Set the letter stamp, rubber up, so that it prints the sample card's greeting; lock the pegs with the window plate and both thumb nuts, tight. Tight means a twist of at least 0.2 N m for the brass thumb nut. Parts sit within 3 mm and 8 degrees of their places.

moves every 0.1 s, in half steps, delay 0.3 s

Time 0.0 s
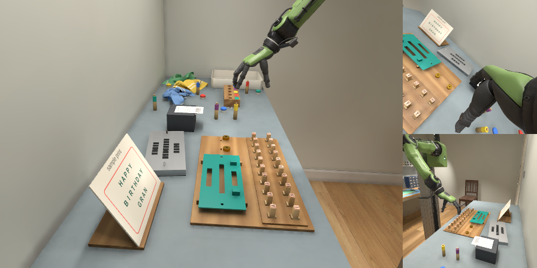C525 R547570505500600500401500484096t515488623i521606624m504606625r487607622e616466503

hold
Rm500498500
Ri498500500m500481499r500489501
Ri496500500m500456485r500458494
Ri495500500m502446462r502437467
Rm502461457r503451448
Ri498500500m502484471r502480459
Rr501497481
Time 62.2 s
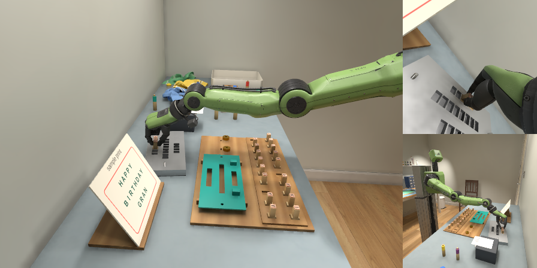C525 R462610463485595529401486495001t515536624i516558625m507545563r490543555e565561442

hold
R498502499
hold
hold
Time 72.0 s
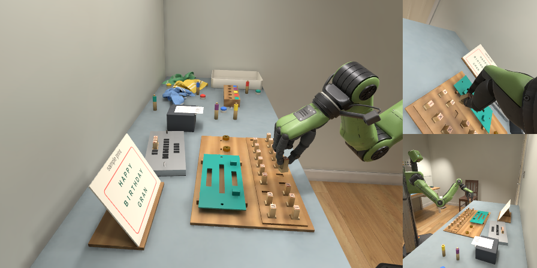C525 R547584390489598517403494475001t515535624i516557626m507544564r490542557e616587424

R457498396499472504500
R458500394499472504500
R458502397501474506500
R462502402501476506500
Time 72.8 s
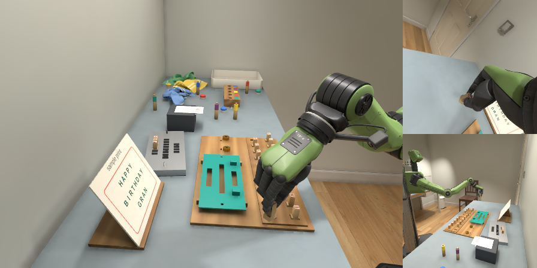C525 R529582347481598509421490440002t515535624i516557626m507545563r489543556e611566395

hold
R500500500
hold
B502500497
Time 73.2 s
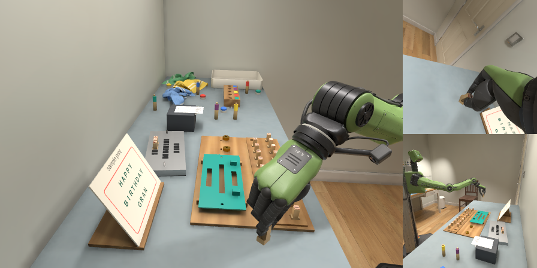C525 R524582336477597508428489432002t515535624i516557626m507545563r489543556e610555389

B508500488
B516500476
R495504504 B525499467
B533499460
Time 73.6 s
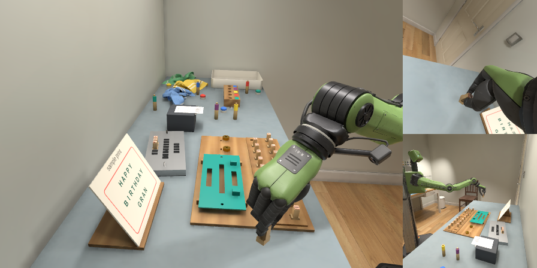C525 R524582336477597508428488432002t515535624i516557626m507545563r489543556e610555389

B540499453
B545499444
R499500502 B549498435
R499500504 B552498429
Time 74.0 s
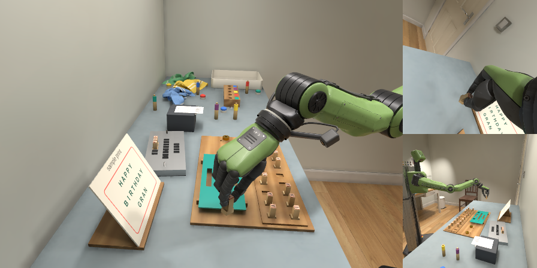C525 R508582356478597510420488441002t515535624i516557626m507545563r489543556e600555397

B553498427
B551498427
R502500501500500500500 B549498428
B545498433
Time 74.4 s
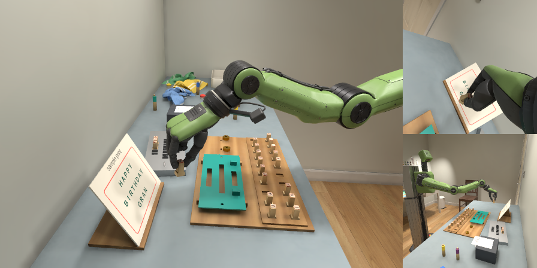C525 R484582388480597515410488459002t515535624i516557626m507545563r489543556e583555411

R502498501 B541499440
B535499448
B527500459
R504498498 B519500470
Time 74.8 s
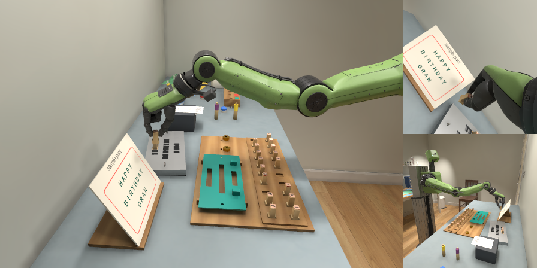C525 R467582428484597519403488478002t515535624i516557626m507545563r489543556e568555429

R502496497 B510501484
hold
R502496497i502486495
hold
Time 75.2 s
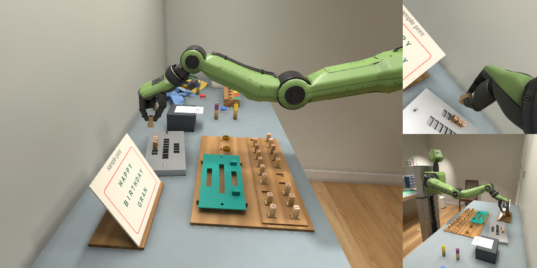C525 R461582452486597520401488490002t515535624i516557626m507545563r489543556e562555441

hold
hold
hold
hold
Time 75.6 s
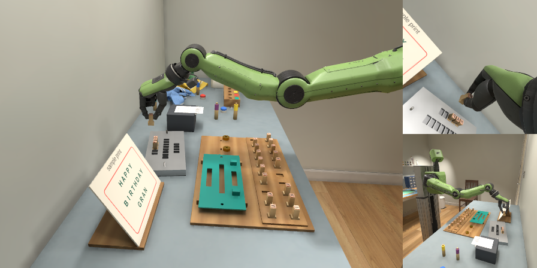C525 R461582453486597520401488491002t515535624i516557626m507545563r489543556e561555442

R500500500
hold
hold
B500500500
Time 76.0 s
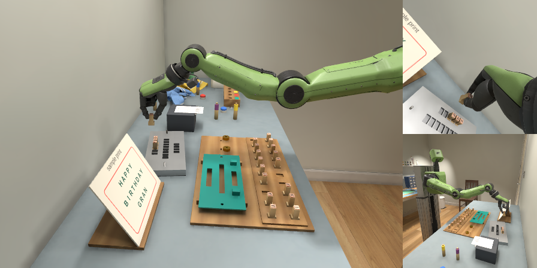C525 R461582454486597520401488491002t515535624i516557626m507545563r489543556e562555442

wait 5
R500500497
hold
hold
R500500500
R500506503
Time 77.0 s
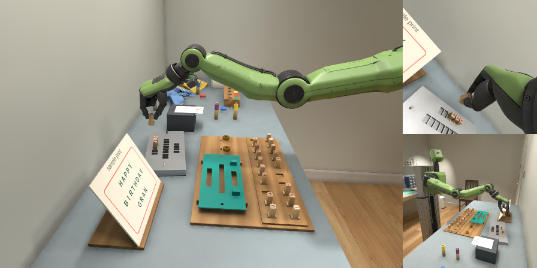C525 R461582454486597520401488491002t515535624i516557626m507545563r489543556e562555442

R503534512502502501500
R506564522500504503500
R506578522500506503500
R504574518499506504500
R504566511
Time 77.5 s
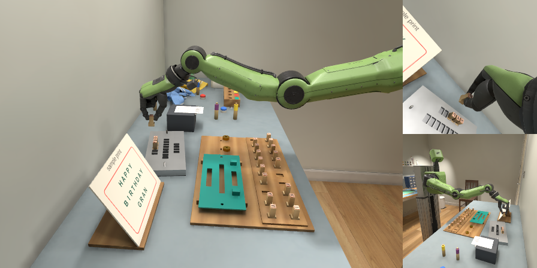C525 R461585455486597521401488492002t515535624i516557626m507545563r489543556e562557442

R502556504
R500542500500500500500
R500532500
R500518500
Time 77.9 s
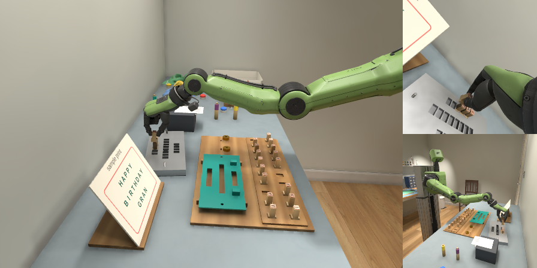C525 R462600459485597521401485495002t515535624i516557626m507545563r489543556e565565444

hold
hold
hold
hold
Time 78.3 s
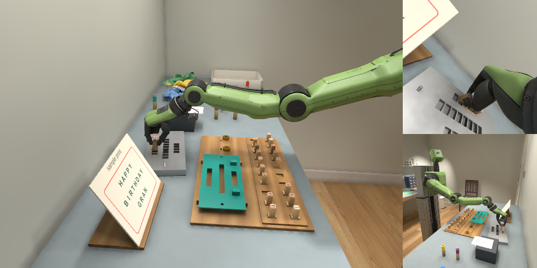C525 R462607459485597521401485495002t515535624i516557626m507545563r489543556e566566444

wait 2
R502502501
Rt501513496i503485494
R500504503
R499504502
R502502501
R503502500
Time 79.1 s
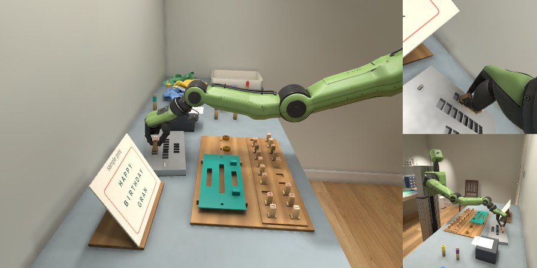C525 R462608459485597521401486495002t515535624i516557626m507545563r489543556e566566444

R503506500
R500508500
R500512500
R498514499
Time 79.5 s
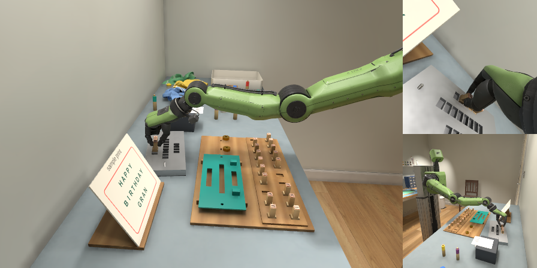C525 R462608459485597521401485496002t515534624i517557625m507545563r489543556e566566444

R500514500t503514496
hold
R500502500
hold
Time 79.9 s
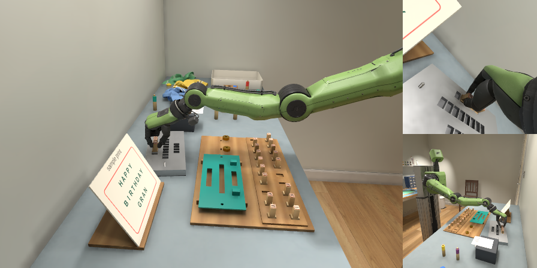C525 R462610459485597521401485496002t515535624i517557625m507545563r489543556e566566444

hold
Rt502511497i501490496
Rt500504499i500496499
Rt500499500i500501500
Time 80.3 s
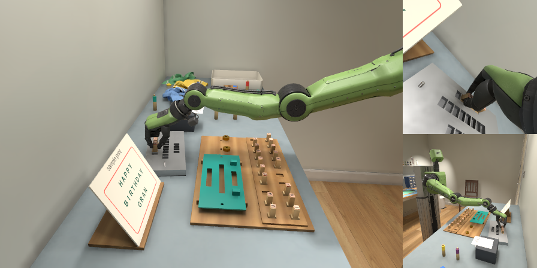C525 R462610459485597521401486496002t515534624i517557625m507545563r489543556e566566444

R498498499t500498500i500502500
R498486499t500497500i500503500
R500470500t500496500i500504500
R503456500501498498500t500496500i499505500m500498503r500498504
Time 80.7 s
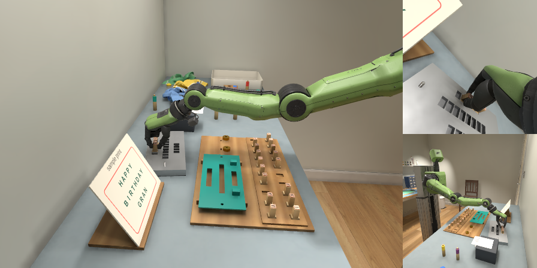C525 R462610459485597521401486495004t515533625i516559626m507545563r489543556e566566444

R508448499504498498500m500499504r501497506
R518446496504496498500t500499500m500499507r501497507
R533456493506496495500m500500504r500499506
R547468491506494495500r500500504
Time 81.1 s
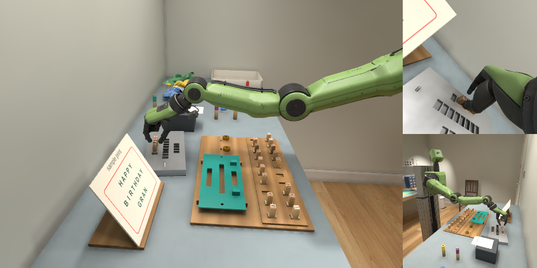C525 R462604459485597521401486495010t515529625i516564626m507544564r489542558e566565444

R556478490508494493500m499500502
R564486489506494492500
R567490489506494492500m500500502
R570496488508492493500m500500502
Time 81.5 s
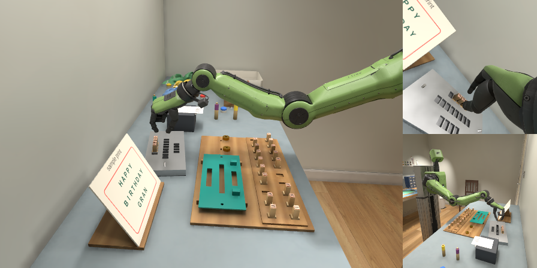C525 R470595458487596525401489490011t515528625i516565626m507544569r490540565e569571444

R564498489508492493500m500500502
R542500492m500500502
Rm500500502
hold
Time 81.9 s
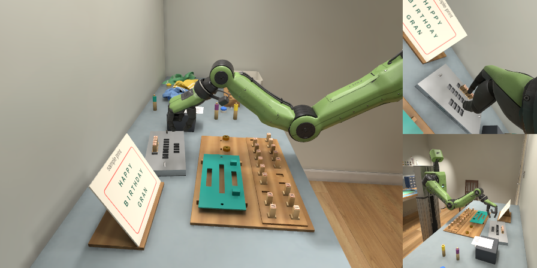C525 R484593456489595530401494485011t515528625i516565626m506543572r490540566e575582444

hold
R500500500 B499500500
B493500496
B481500488
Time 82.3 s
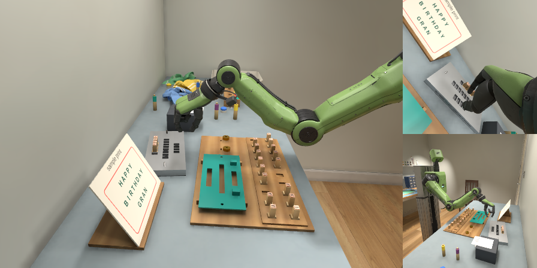C525 R488593455490595530401495484011t515528625i516565626m506543574r490540566e578585444

B467501479
R509494502 B455501472
B445502468
R503498500 B439502464
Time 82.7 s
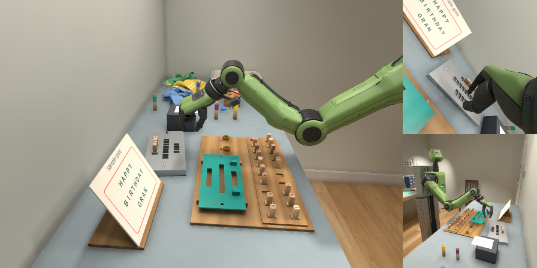C525 R494594458492595531401496486011t515528625i516565626m506543574r490540566e582585445

B437502462
B438502462
B442502464
B450501469
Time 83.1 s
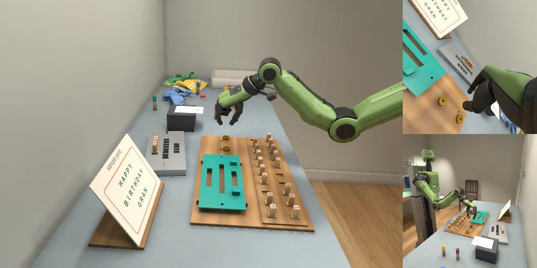C525 R526593473495595531400496496011t515528625i516565626m506543574r490540566e609585450

B460501477
B473501484
R496504499 B487500492
hold
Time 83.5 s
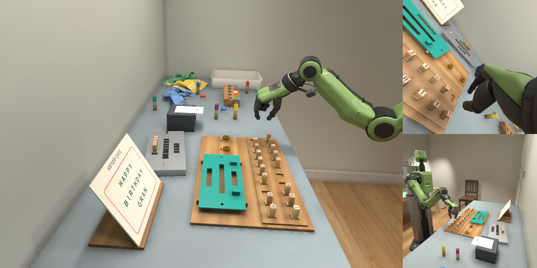C525 R558593483497595532400495506011t515528625i516565626m506543574r490540566e640585453

hold
hold
hold
R503498500 B500500500
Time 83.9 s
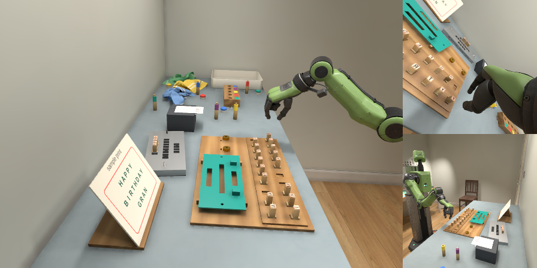C525 R565593485498595532400495508011t515528625i516565626m506543574r490540566e649585453

hold
hold
hold
R496524499t500499500i499501500
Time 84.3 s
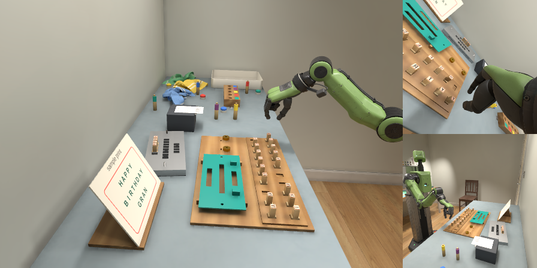C525 R565593485498595532400495508011t515528625i516565626m506543574r490540566e649585453

R488548499
R488558499498500499500
R493552500i500501500
R498544499
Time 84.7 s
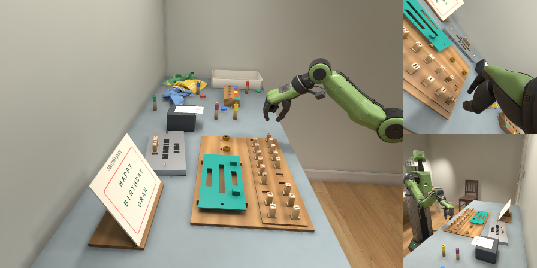C525 R564596485498595531400496507012t515528625i515566626m506543574r490540566e650586453

R500538500
R498528499
R498524499
hold
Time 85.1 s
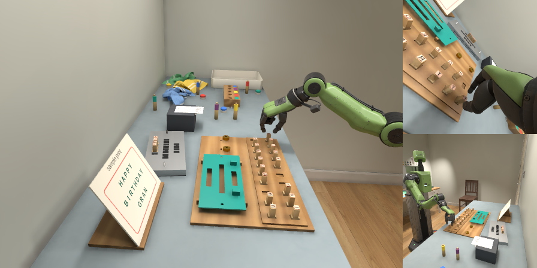C525 R563607485499595531400496507013t515527625i515566626m506543574r490540566e652589451

R501504498500500500500
hold
R500500500
hold
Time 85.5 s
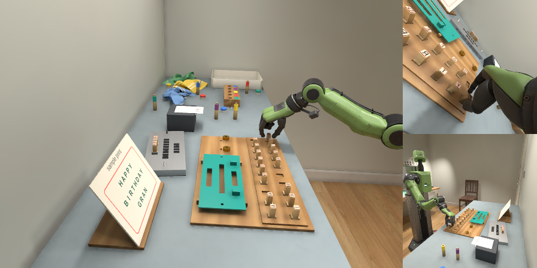C525 R563611485498595531400496507013t515527625i515566626m506543574r490540566e653590451

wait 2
Rt500506500i500494500
R500500503
Rt500506500i500494500
R499500502t500505500i501494500
Rt500505500i501494500
Rt500502499i500497499
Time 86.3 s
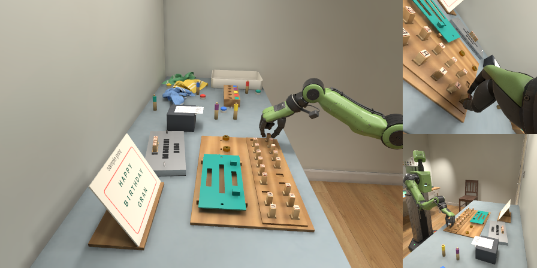C525 R563611485498595531400496507007t515531625i515562626m506543574r490540566e653590451

Rt501507497i501493497m500500499r500500499
Rt502513495i502488495m500500497r500500497
Rt502516495i503486495
Rm500500497r500500497
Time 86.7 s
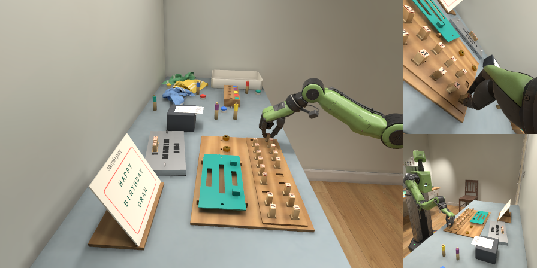C525 R563611485498595531400496507002t515534625i516559626m506543574r490540566e653590451

Ri502486495m500500497r500500497
R500496500t501514495m500500497
R500478500t502514495m500500497r500501497
R500456500
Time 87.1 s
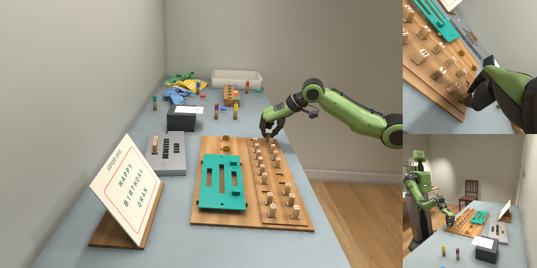C525 R563611485498595531400496507000t515535624i517558626m506544571r490540562e653590451

R501434508500504503500m500500497r500501497
R500422523499510504500
R500426553499516504500m500500497r500501498
R499440580501520506500
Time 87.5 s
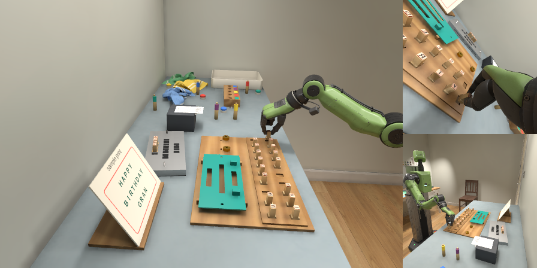C525 R563607485498595531400496507000t515535624i516558626m506544567r490541559e652589451

R500458598504520505500
R500476601505520506500m500501498r500501499
R501488597504518505500
R502494582504516505500
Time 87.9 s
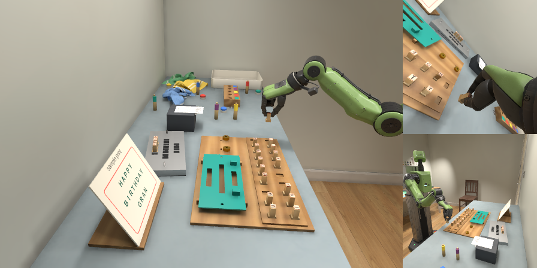C525 R563592495498595531402492518000t515535624i516558626m507544564r490542556e648581458

R502496550
hold
R502500501
hold
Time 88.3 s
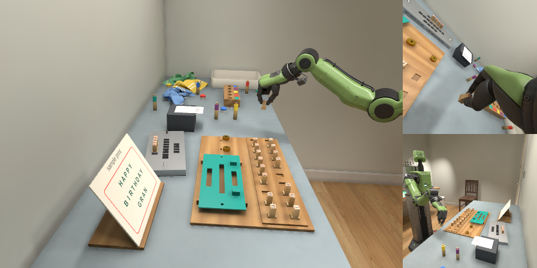C525 R562588515499594533405488530001t515536624i516558626m507545562r490543555e648573467

hold
hold
R500500500
R500500500
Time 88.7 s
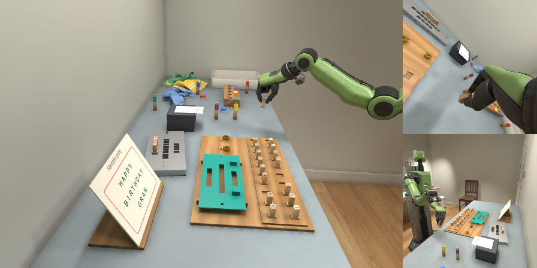C525 R563588517499594534406488531001t515536624i516558626m507545562r490543555e648572468

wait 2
B503500503
B512500512
B526501525
B539501538
R491508498 B549502547
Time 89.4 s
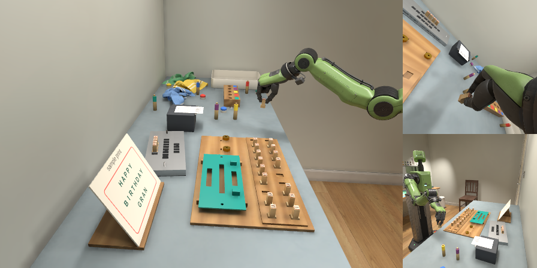C525 R562588517499594534406487531001t515536624i516558626m507545562r490543555e648573468

R496504499 B557503555
B562503560
R497498498 B565503561
B563503560
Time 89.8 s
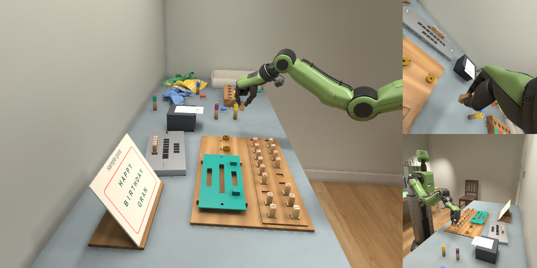C525 R535588505495594534403487521001t515536624i516558626m507545562r490543555e625573464

B559503557
B551503549
R506496499 B540502538
B527501525
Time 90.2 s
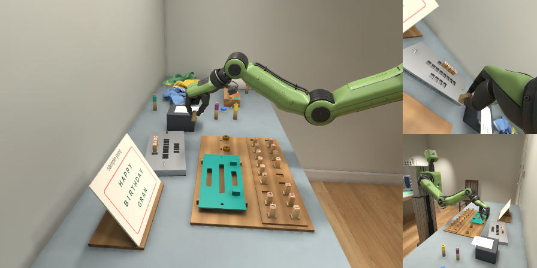C525 R489589476490594532401488504001t515536624i516558626m507545562r490543555e585572452

R508496503 B514501512
R506496505
hold
hold
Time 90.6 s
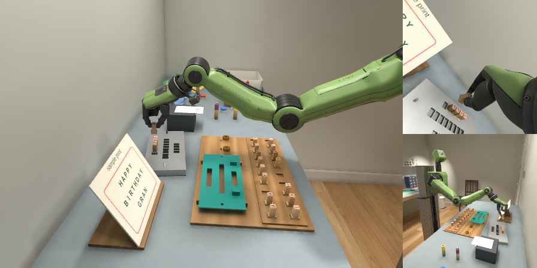C525 R462589452486594531401488492001t515536624i516558626m507545562r490543555e560572440

hold
B500500500
hold
R502498501
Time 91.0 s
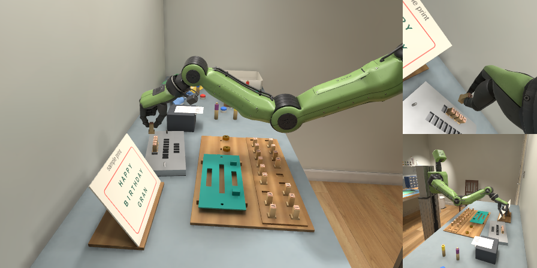C525 R461588452485594531401487492001t515536624i516558626m507545562r490543555e559573439

hold
hold
hold
R505524509500502503500
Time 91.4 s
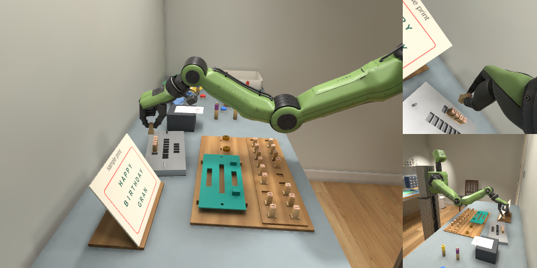C525 R461588452486594531401488492001t515536624i516558626m507545562r490543555e559573439

R509550515499504504500
R509562515498506503500
R505554509498504503500
R503548502
R500540500
